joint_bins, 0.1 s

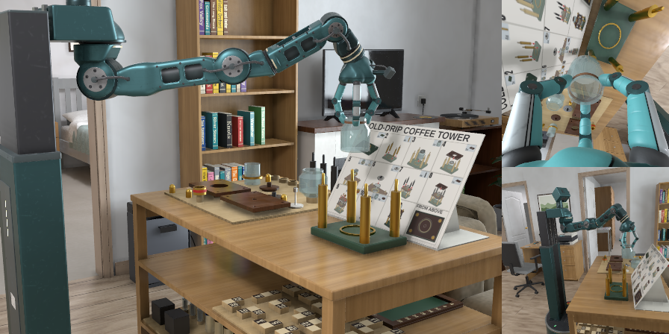R joints 36 89 29 16 -82 158, 625 -361 1111, 0 0 -100, -98 20 0, 47, tips 0 -31 152, 28 16 152, -28 16 152. Torso joints 583. Base. Camera -456 -1562 1273, 53 83 -18, 84 -54 -1

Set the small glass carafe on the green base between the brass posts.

134 120 135 127 128 129 56 128 128 128 128 128 128 128 128 128 128 128 128 128
